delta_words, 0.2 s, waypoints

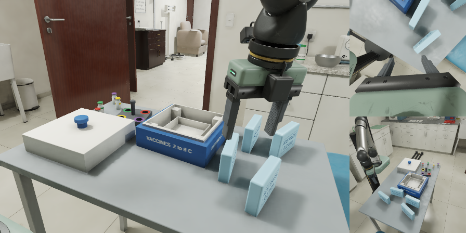R 139 184 369, -4 99 12, 97 1 25, 75. Camera 1190, 1 40 91, 100 -3 0

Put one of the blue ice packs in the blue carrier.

R right 10 down 8 away 7 tipaway 3 cw 9 close 4
